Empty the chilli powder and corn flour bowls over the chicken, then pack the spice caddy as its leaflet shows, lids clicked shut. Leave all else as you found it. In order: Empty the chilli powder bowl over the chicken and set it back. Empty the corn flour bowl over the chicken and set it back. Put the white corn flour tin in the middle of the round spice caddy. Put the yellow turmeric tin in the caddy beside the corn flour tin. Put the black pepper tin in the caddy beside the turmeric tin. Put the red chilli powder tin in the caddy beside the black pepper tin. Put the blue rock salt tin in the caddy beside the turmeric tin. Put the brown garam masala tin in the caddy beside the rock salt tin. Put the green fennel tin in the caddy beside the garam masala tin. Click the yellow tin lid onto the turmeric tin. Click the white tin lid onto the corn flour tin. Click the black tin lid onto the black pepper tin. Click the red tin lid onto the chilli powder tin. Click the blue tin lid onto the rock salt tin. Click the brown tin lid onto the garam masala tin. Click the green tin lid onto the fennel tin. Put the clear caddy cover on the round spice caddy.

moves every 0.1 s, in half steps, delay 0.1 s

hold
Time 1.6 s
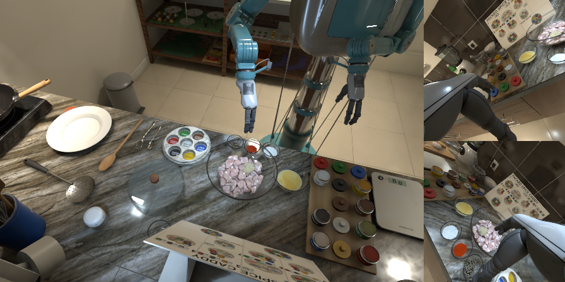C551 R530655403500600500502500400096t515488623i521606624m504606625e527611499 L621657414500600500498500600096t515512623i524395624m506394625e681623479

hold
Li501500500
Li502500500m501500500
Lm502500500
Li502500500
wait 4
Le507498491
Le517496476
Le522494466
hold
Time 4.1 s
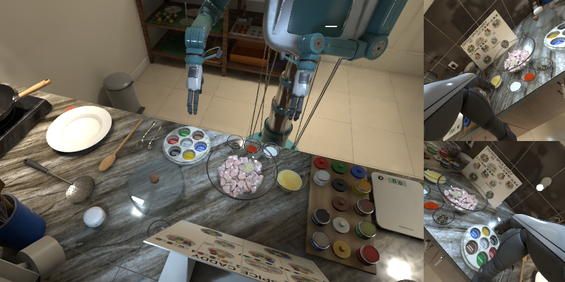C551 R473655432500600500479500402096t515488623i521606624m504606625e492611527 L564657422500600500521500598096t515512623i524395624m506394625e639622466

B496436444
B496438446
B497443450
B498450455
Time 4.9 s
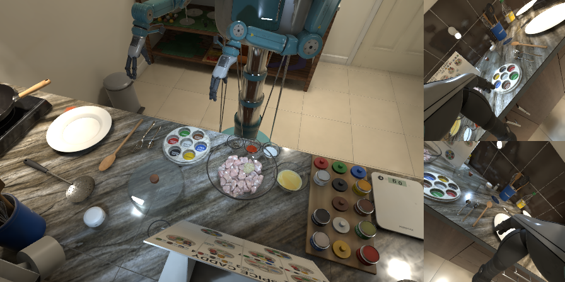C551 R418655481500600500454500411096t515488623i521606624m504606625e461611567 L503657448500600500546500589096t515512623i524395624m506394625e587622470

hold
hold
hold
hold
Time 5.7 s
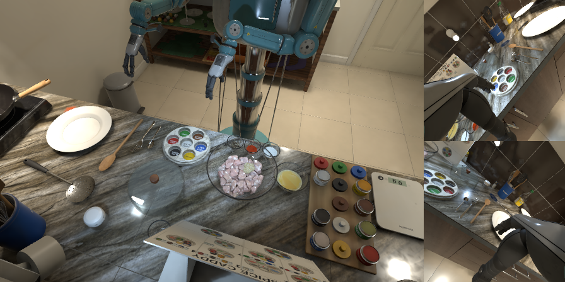C551 R417655482500600500454500411096t515488623i521606624m504606625e460611568 L502657448500600500546500589096t515512623i524395624m506394625e586622470

R500510500e494504503 L500510500e500510500
R500526500e489516507 L500526500e500526500
R500542500e487528509 L500542500e500540500
R500552500e489534507 L500552500e500544500
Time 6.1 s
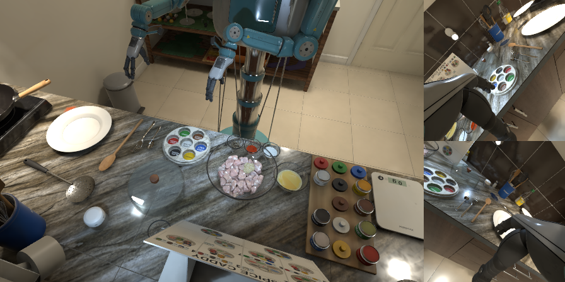C551 R417660482500600500454500411096t515488623i521606624m504606625e458614569 L502662448500600500546500589096t515512623i524395624m506394625e586626470

R500552500e489534505 L500550500e500544500
R500546502e489534505 L500546500e500544500
R500542502e489532507 L500542500e500544500
R500534500e487530507 L500534500e498542498
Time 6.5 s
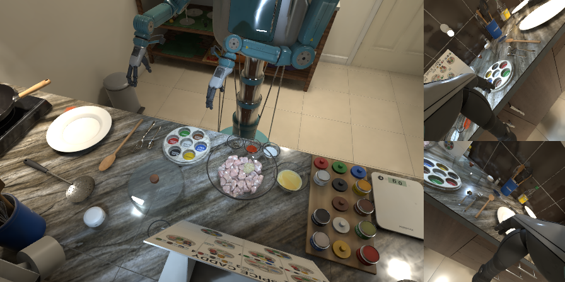C551 R417671482500600500454500411096t515488623i521606624m504606625e456622570 L502673448500600500546500589096t515512623i524395624m506394625e587636470

R500520498e485520506 L500520500e498534496
R500506500
L500500500
hold
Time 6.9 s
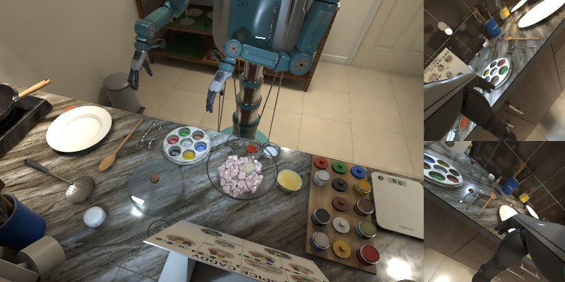C551 R417673482500600500454500411096t515488623i521606624m504606625e454624571 L502675448500600500546500589096t515512623i524395624m506394625e586640470

hold
hold
L500484500
L503468494t500498501i500506501m500503500
L518476470t500492501i500511501m500508500
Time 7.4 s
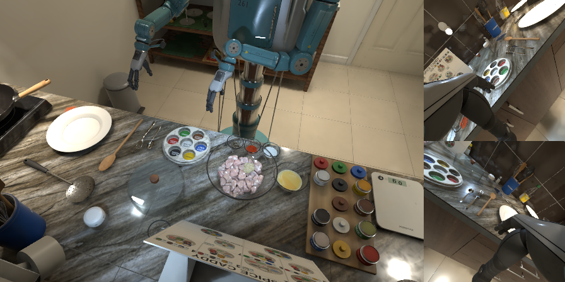C551 R417673482500600500454500411096t515488623i521606624m504606625e454624571 L502673448500600500546500589096t515512623i524395624m506394625e586640469

L537496442t500488501i500514501m500512500
L553508424498502502500t500487501i500512500m500512500
L560508420493506505500i500511500m500512500
R500500500 L567510425487512509500t500495499i500511500m500512500e595490459
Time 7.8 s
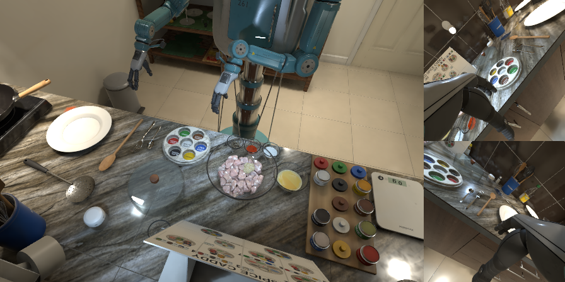C551 R417673482500600500454500411096t515488623i521606624m504606625e454624571 L511672436499600499547502588075t515499626i524411626m506407625e597640463

L571510430482516514500t500497498i500511500m500512500
L574510436480520516500t500492499i500511500m500512500
L577510443478522518500t500489500i500512500m500512500
L581512447478520518500t500489500i500512500m500512500
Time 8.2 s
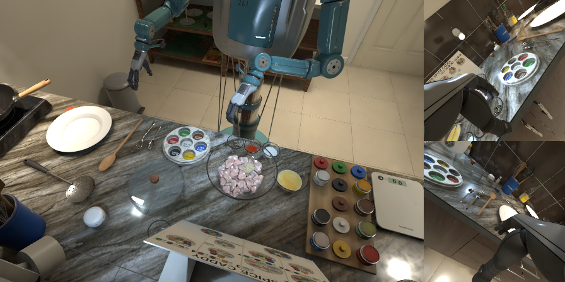C551 R417673482500600500454500411096t515488623i521606624m504606625e454624571 L525673421489598486557518580054t515492624i524424626m506422625e621635457

L582516451478520518500t500489500i500506500m500511500
L586520456478520518500t500489500i500505500m500505500
L583524463480520516500t500489500m500504500
L559528475486514513500t500498499i500503499m500502499
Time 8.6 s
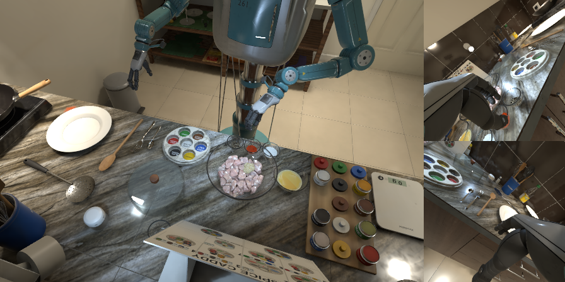C551 R417673482500600500454500411096t515488623i521606624m504606625e454624571 L543677410474593474565537567031t515479625i524434626m506433625e642625459

L530530483493508507500t501488497i499507498m500508498
L509520491496504504500t500497500i500499500m500501500
L500508496t500492499i499503499m500502499
L500502500t501484496i499506498m500506498
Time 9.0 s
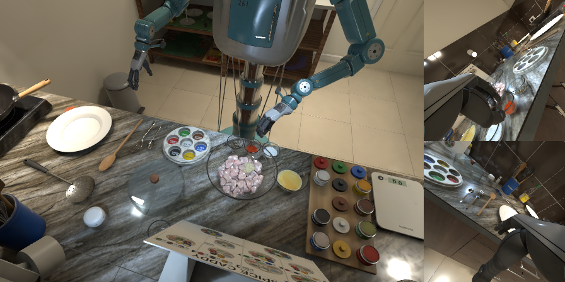C551 R417673482500600500454500411096t515488623i521606624m504606625e454624571 L548681407468590470566544560018t516471623i524437625m506437625e644625462

Lt499501500i500499500m500499500
Lt499505502i501495502m500496502
Lt499510503i501493502
hold
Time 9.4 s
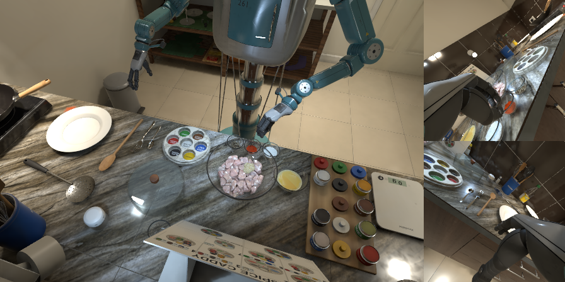C551 R417673482500600500454500411096t515488623i521606624m504606625e454624571 L549681407468590470566544561018t515469624i524436625m506436625e644625462

hold
L493514495
L487528488
L484536486
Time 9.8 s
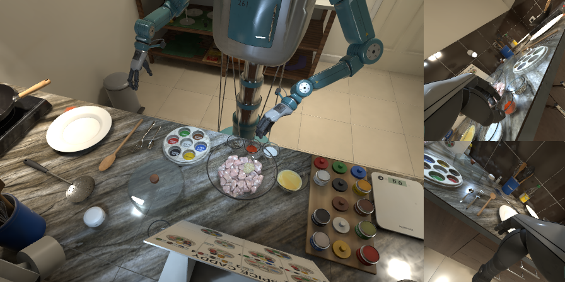C551 R417673482500600500454500411096t515488623i521606624m504606625e454624571 L548683407468590470566544561022t515471624i524434625m506435626e642627462

L486536486
L487534488
L491528491
L495516495
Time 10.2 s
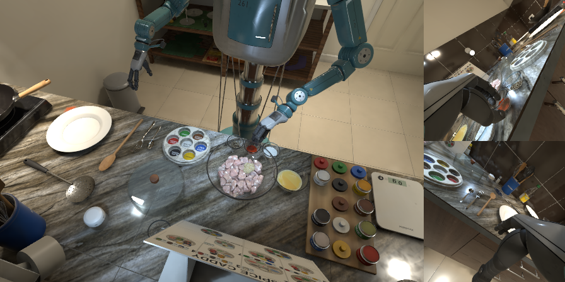C551 R417673482500600500454500411096t515488623i521606624m504606625e454624571 L545691404467590470566544561022t515472624i524434625m506435626e636631463

hold
L500502500
Lt500496500i500503500m500503500
L500500500t500494500i500505500m500506500
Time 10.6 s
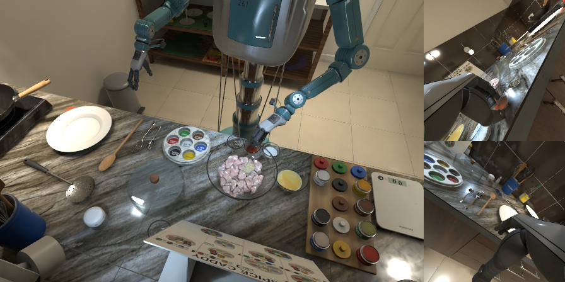C551 R417673482500600500454500411096t515488623i521606624m504606625e454624571 L544692403468590470566544561022t515471624i524434625m506435626e635632464

Li500505500
Lt500495500i500506500m500506500
Lt500496500i500506500m500506500
Lt500496500i500506500m500506500
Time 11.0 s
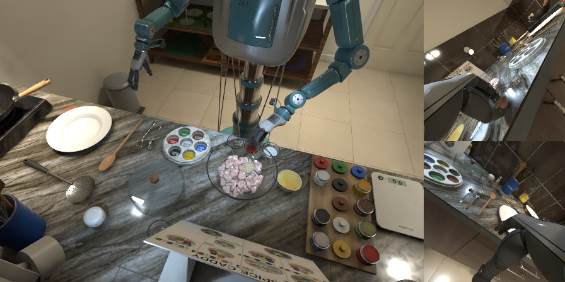C551 R417673482500600500454500411096t515488623i521606624m504606625e454624571 L544692403468590470566544561009t515465625i524441626m506441626e635632464

Lt500495500i500506500m500506500
Lt500500499i500506500m500503500
Lt501489496i499505498m500506497
Lt502477490i497510495m499510493
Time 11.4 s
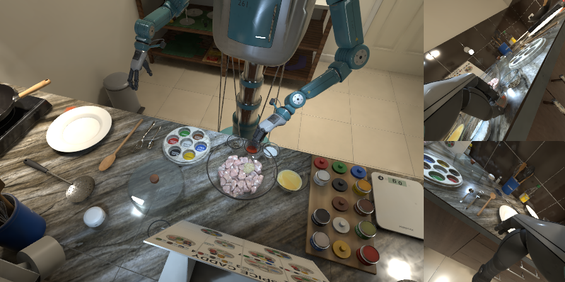C551 R417673482500600500454500411096t515488623i521606624m504606625e454624571 L544692403468590470566544561003t515464625i524447626m506446627e635632464

Lt504468485i496512493m499514491
hold
Li497514493m499514492
hold
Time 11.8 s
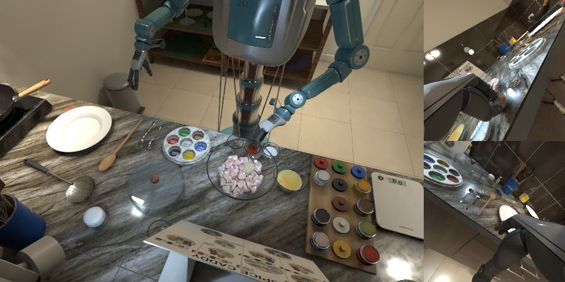C551 R417673482500600500454500411096t515488623i521606624m504606625e454624571 L544692403468590470566544561000t515460623i522446625m506447625e635632464

Lt503472486i498515493
hold
Lt503471485i498515493m496514492
hold
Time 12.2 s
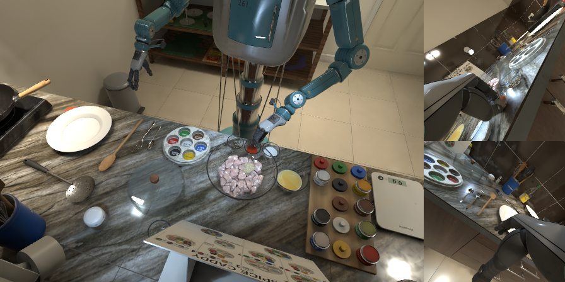C551 R417673482500600500454500411096t515488623i521606624m504606625e454624571 L544692403468590470566544561000t516460623i522447625m509447625e635632464

hold
hold
hold
hold
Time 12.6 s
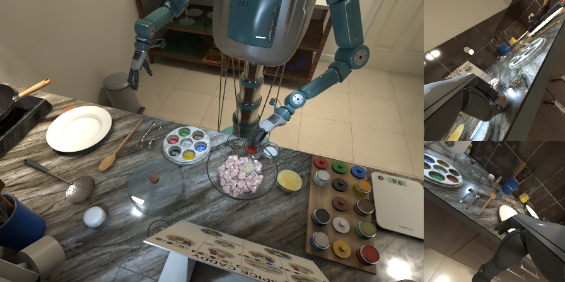C551 R417673482500600500454500411096t515488623i521606624m504606625e454624571 L544692403468590470566544561000t516460624i525447625m507447625e635632464

hold
L505484513e519488494
L511466527
L516452536
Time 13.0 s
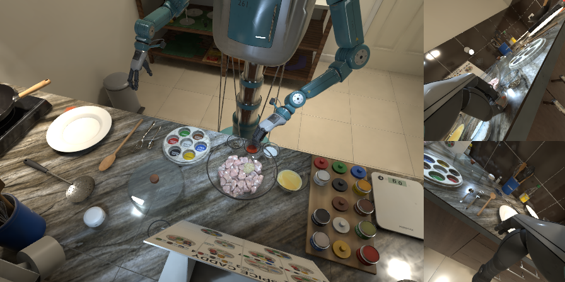C551 R417673482500600500454500411096t515488623i521606624m504606625e454624571 L545690405468590470566544561000t516460624i525447625m507447625e638630463

L516444538502500498500t504469484m498516490
L509428525505500495500t504468483m498517490
L501416508507500491500
L491412487510500487500
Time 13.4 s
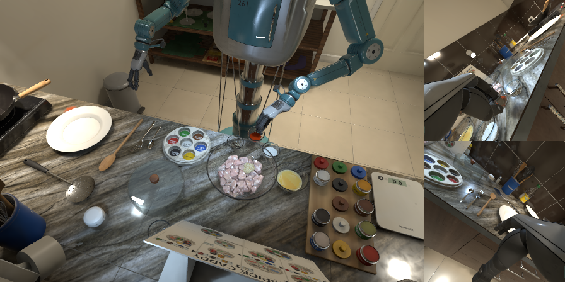C551 R417673482500600500454500411096t515488623i521606624m504606625e454624571 L547677412470591472567541562000t516460624i525447625m506447625e646622458

L483420470508504487500
L472448446494510485500
L460478427482514486500
L452496414477516487500
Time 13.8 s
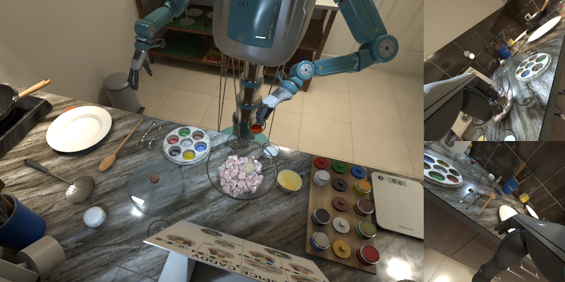C551 R417673482500600500454500411096t515488623i521606624m504606625e454624571 L543663403479594473574534559000t516460624i525447625m506447625e641616444

L450502410475516489500
L452506410475516489500
L452506412475516489500e437492454
L452506412475516489500e435488456
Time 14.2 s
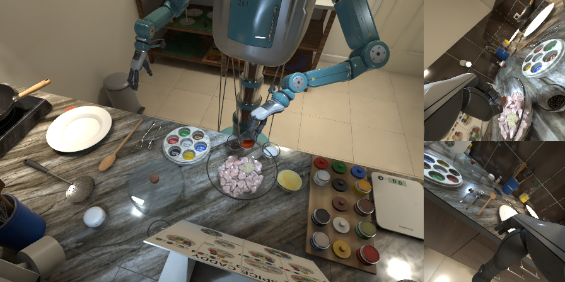C551 R417673482500600500454500411096t515488623i521606624m504606625e454624571 L533664384483590459583535543000t516460624i525447625m506447625e628616434

L453506416477514489500e434488462
L464506433481512490500
L475504453487508492500
L487502474492504497500
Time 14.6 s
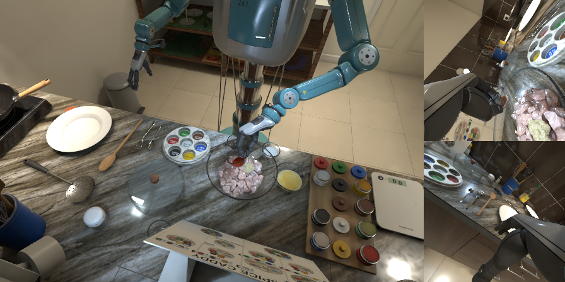C551 R417673482500600500454500411096t515488623i521606624m504606625e454624571 L525665368486584448589534530000t516460624i525447625m506447625e617614427

hold
hold
hold
hold
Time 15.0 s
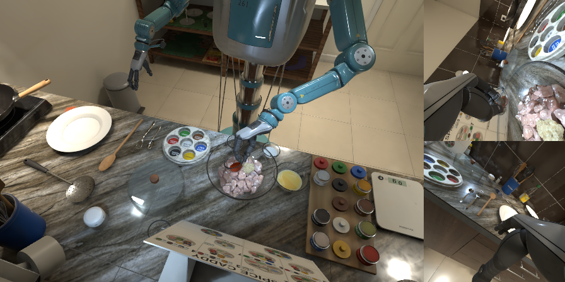C551 R417673482500600500454500411096t515488623i521606624m504606625e454624571 L524665365486583446590534528000t516460624i525447625m506447625e616614427

hold
hold
L500500500491506493500
L500502502482512484500
